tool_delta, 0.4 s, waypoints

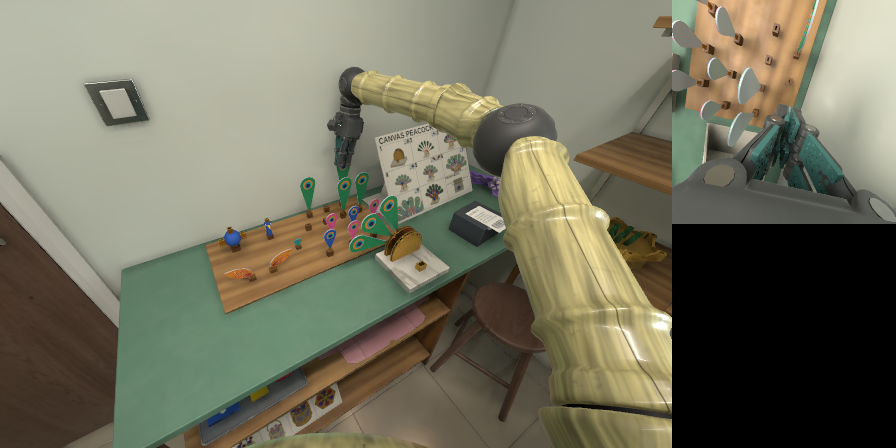R 23 404 835, -12 99 -7, -50 0 87, 2. Base. Head 0 39. Camera 597, 0 63 78, 100 0 0

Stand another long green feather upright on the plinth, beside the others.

R516437352500500500498 B500500500
